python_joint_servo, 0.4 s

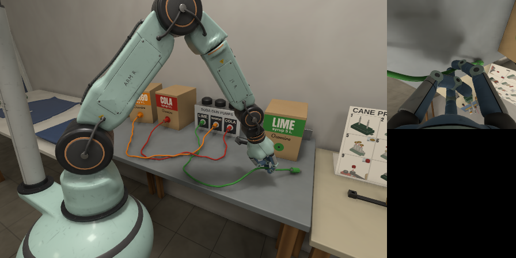R joints 41 30 114 13 8 -5, 391 -372 57, 27 -29 -92, 62 -68 39, 15, tips 0 28 100, 9 4 147, -10 3 147. Torso joints 286. Base. Camera -274 -447 532, 78 45 -44, 49 -87 -2
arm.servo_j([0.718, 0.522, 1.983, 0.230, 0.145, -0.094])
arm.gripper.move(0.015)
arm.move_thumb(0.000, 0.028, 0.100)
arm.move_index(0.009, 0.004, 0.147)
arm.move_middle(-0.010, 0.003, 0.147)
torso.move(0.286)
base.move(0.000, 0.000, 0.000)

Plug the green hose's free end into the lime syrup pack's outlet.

arm.servo_j([0.675, 0.548, 2.065, 0.254, 0.068, -0.084])
arm.gripper.move(0.001)
arm.move_thumb(0.000, 0.028, 0.102)
arm.move_index(0.004, 0.003, 0.145)
arm.move_middle(-0.006, 0.004, 0.146)
